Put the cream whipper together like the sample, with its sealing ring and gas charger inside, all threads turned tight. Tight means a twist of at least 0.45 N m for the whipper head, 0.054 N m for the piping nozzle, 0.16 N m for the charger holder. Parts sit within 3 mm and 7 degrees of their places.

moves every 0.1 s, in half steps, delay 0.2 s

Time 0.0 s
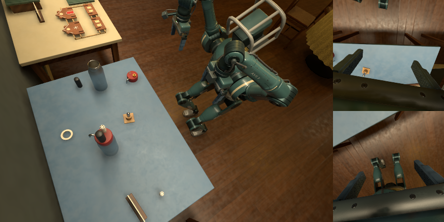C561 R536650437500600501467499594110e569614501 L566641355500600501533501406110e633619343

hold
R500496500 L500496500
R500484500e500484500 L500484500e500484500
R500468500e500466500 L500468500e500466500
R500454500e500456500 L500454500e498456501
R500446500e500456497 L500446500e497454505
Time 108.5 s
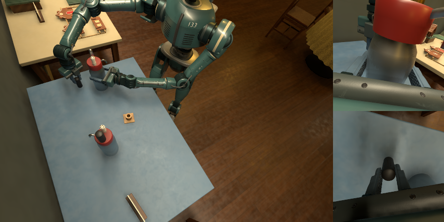C561 R398713404500600500556500583028e421640474 L424697409404509525525500597079e551693405

R500442497500494500500
R502418496500482500500
R508394491500458500500
R513382484500432500500
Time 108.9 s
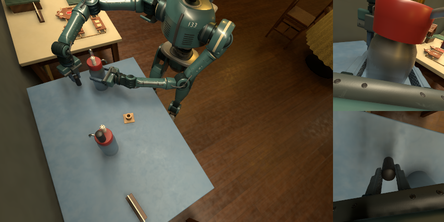C561 R398709404500600500555500583028e420637475 L424697409404509525525500597079e551693405

R519376479502414499500
R526380475502404499500e512450471
R535386473500398500500e515450474
R543394477500396500500e516456476
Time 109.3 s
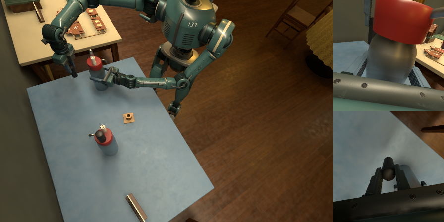C561 R401682401500600500511500599028e421629474 L424697409404509525525500597079e551693405

R554398486500396500500e514458483
R564402498500396500500
R570408524500402500500
R571418547502412499500
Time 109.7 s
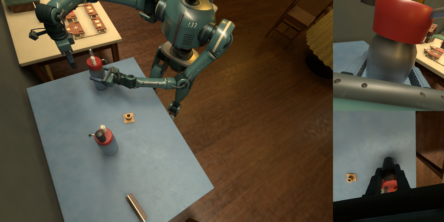C561 R410657397500600500438500578028e424618469 L424697409404509525525500597079e551693405

R558440559502432499500
R542464559502452499500
R525490545502470499500
R514506525500486497500
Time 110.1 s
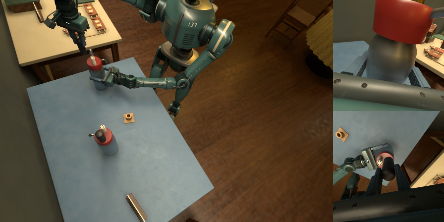C561 R425640405499600500403499524028e424613475 L424697409404509525525500597079e551693405

R505508509499494498500
hold
hold
R498514501
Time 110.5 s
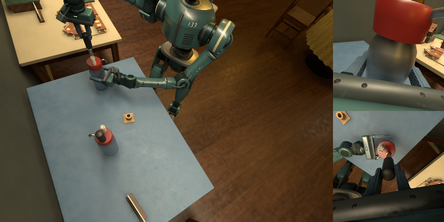C561 R428639412500600500400500509028e423614481 L424697409404509525525500597079e551693405

R497528500
R497542500
R500552500e495512510
R501554502
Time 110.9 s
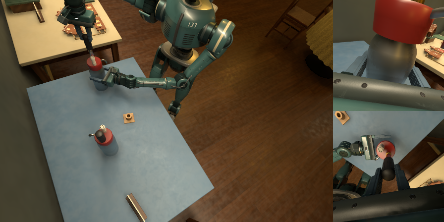C561 R428641412500600500400500509028e422615482 L424697409404509525525500597079e551693405

R501550502500498500500
R498540501
R499526498500502500500
R500516500500512500500
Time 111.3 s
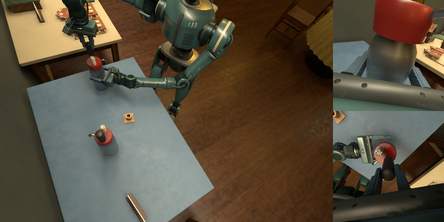C561 R428653412500600500400500508028e421619484 L424697409404509525525500597079e551693405

R500516500500526500500
R500512500500558500500
R498506501502592499500
R498504501502608499500
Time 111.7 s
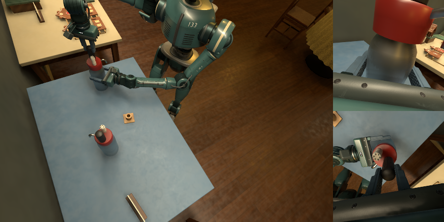C561 R428657412500600500402500518028e421621485 L424697409404509525525500597079e551693405

R500504500502612499500e503490503
R500504500500614500500
R500504500500614500500
R500504500500614500500
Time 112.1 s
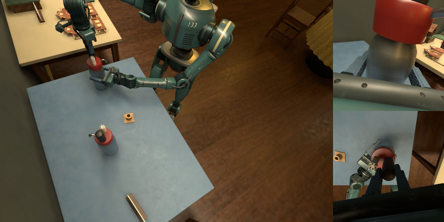C561 R428657412500600500440500580028e421619485 L424697409404509525525500597079e551693405

R500504500500614500500e501492502
R500504500500614500500
R500502500500614500500
R500502500500614500500
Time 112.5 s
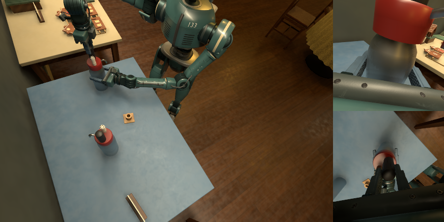C561 R428657412500600500521500598028e421618485 L424697409404509525525499597079e551693405

R500502500499614498500e503490503
R499502498500614500500
R499502498500614500500
R499502498500616500500
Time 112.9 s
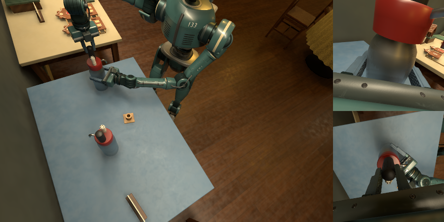C561 R428657412500600500587500549028e421617486 L424697409404509525525500597079e551693405

R499502498500614500500e503488503
R499502498500614500500
R499502498500614500500
R499502498500612500500
